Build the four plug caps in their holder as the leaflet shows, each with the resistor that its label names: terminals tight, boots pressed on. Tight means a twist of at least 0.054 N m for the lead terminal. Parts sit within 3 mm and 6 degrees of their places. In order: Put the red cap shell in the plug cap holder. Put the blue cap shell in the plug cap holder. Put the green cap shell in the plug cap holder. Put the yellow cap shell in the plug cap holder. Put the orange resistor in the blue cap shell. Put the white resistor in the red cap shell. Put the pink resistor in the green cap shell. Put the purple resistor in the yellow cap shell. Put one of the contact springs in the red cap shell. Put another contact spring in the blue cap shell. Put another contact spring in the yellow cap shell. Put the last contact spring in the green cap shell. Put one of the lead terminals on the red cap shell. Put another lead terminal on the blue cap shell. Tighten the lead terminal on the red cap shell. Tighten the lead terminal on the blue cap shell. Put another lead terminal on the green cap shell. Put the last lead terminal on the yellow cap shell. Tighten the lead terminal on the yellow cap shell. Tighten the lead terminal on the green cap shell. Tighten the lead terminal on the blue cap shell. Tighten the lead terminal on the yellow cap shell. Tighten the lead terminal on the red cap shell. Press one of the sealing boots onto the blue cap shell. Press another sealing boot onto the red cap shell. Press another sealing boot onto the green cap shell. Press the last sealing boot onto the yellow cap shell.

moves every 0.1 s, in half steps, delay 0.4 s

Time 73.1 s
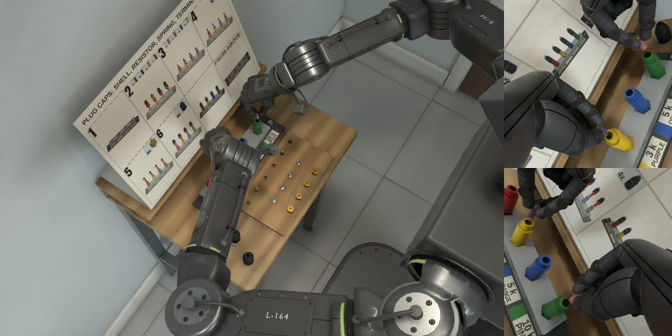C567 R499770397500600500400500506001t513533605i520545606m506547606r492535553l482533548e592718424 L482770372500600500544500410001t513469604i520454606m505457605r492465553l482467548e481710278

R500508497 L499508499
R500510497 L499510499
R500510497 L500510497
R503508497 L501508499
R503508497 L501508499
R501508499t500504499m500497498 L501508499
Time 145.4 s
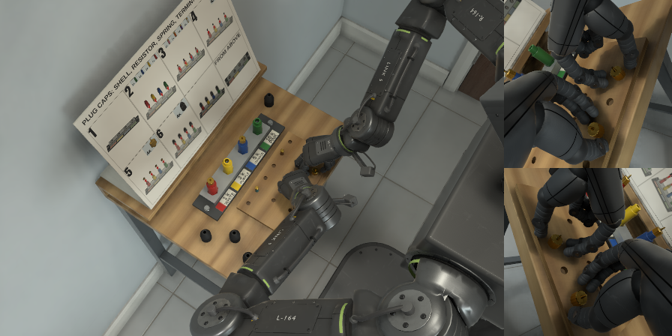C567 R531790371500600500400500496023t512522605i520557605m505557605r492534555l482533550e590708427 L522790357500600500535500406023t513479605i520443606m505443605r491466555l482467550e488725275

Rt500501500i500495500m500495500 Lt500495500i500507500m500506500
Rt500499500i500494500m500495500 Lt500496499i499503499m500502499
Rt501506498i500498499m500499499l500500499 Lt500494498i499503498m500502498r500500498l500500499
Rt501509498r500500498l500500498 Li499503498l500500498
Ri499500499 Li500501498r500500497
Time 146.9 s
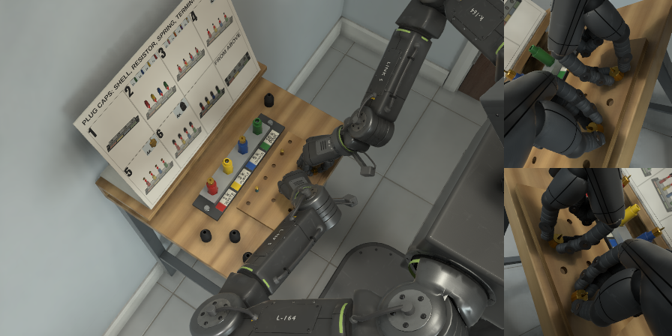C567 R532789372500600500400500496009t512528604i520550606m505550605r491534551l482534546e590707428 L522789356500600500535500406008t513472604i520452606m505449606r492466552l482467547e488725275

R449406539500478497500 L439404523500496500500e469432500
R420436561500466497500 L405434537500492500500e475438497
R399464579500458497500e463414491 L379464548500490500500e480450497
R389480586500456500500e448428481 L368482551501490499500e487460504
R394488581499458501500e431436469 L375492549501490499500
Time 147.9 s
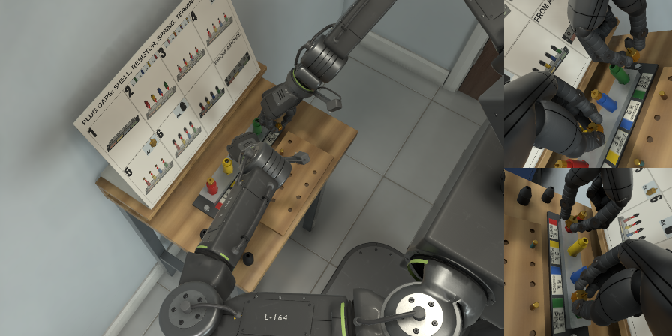C567 R507766391503600499408502461009t512528604i520550606m505550605r491535551l482534546e580676427 L492765368501600500542499409008t513472604i520453606m505449606r492466552l482467547e479705276

R496526504 L490526504
R501522499 L497522500
R503512497
hold
hold
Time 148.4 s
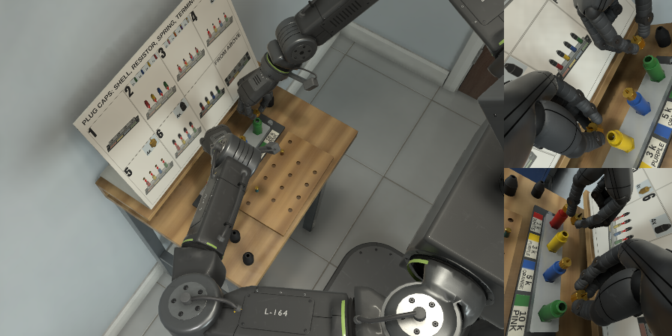C567 R499768397500600500412500453009t512528604i520550606m505550605r491535551l482534546e577681426 L482768372501600500544500410008t513472604i520453606m505449606r492466552l482467547e479706279

hold
R504506499 L503508500
R504514499 L506516500
R504518499 L506518500
R504516499 L503516500
R503512497 L501512499
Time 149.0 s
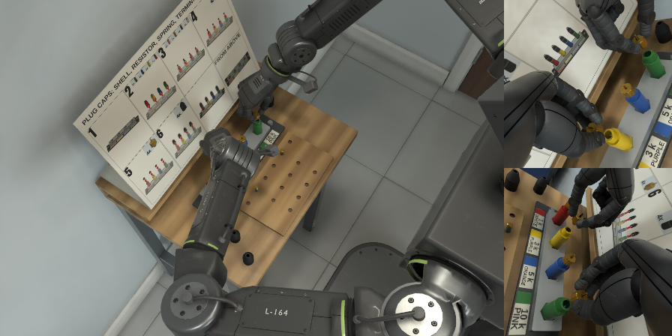C567 R499770397500600500412500453009t512528604i520550606m505550605r491535551l482534546e576683426 L482770372500600500544500410008t513472604i520453606m505449606r492466552l482467547e480707279

R501510499 L501510499t502495499m500503499r500500499
R501508499 L503508497
R501506499 L501506499
L501504499
Rt502505499i499496499
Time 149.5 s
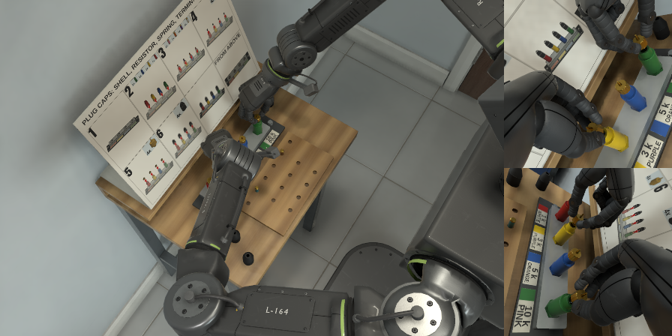C567 R499774397500600500412500453009t512528604i520550606m505550605r491535551l482534546e576685426 L483774373500600500544500410008t513472604i520453606m505449606r492466552l482467547e480709279

R503500497
hold
hold
hold
R501500499501514499500e489486494 L501498499500518500500
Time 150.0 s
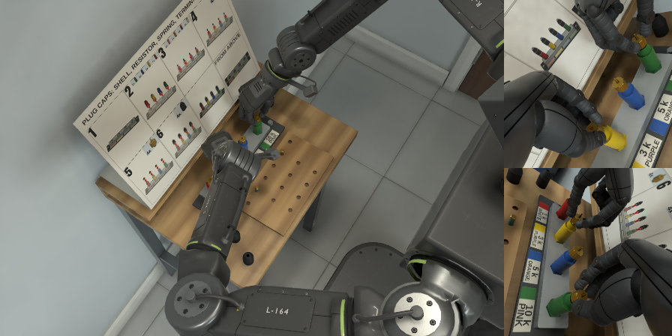C567 R499775397500600500412500453009t512528605i520549606m505550605r491535551l482534546e576686426 L483775373500600500544500410008t514472605i520452606m505450605r492466551l482467546e481710279

R501500499501528499500e476466487 L501500499500536500500
R503500494500540500500e478472488 L501500496500552500500t499495499
R504502493499552499500e515522507 L501500496500568500500e493478501
R503500494499566501500e539564517 L500500497500584500500e490452518
R501500501501578501500 L499500499500594500500
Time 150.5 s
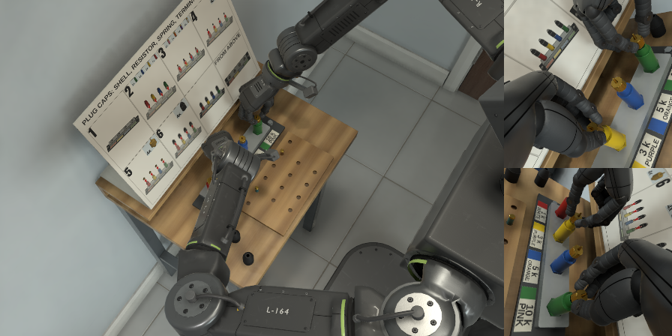C567 R499775397500600500409501459009t512528605i520549606m505550605r491535551l482534546e575684425 L483775373500600500536500407008t514472605i520452606m505450605r492466551l482467546e480708279

R499498504501584504500 L496496501501600501500
R499498504501586504500 L499496501503604500500
R499498501501592501500 L500496500503614497500
R501498499501600501500e468544476 L503498497503626497500
R501498499501594501500 L504498499504620496500
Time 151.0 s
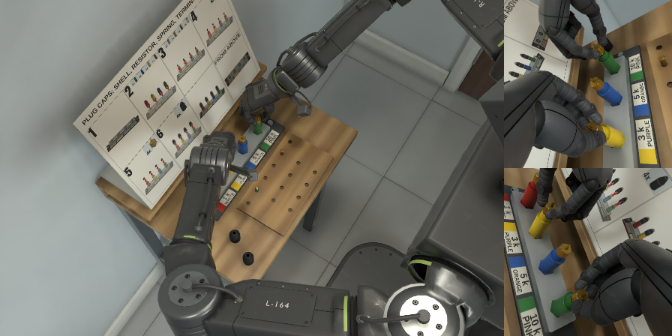C567 R500775397501600500400501504009t512528605i520549606m505550605r491535551l482534546e579693427 L482775372499600498478498402008t514472605i520453605m505450605r492466551l482467546e479702282

R503498497501576501500 L506496500503598497500
R501500499501560499500e461512474 L506498500500576497500e537498590
R503500497501552499500e459498475 L504498499500564500500t498495498i500501500
R503498497501546499500e456486475 L506500497499560501500e536468591
R503498497501534499500 L501498496499544501500e530464574
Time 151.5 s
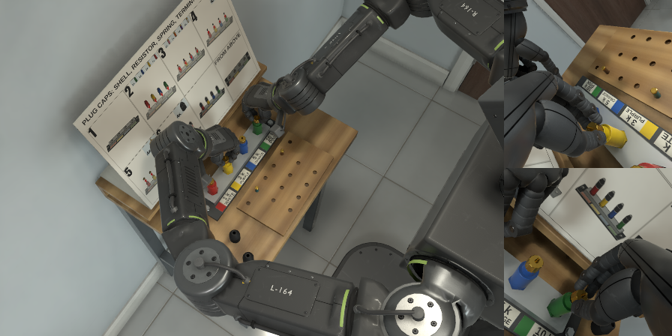C567 R499775397500600500423500563009t512528605i520549606m505550605r491535551l482534546e575702423 L482775372500600500414500449008t514472605i520453605m505450606r492466551l482467546e485709296

hold
R501498499500508500500
R501498499 L501498499499504501500
hold
L503498497
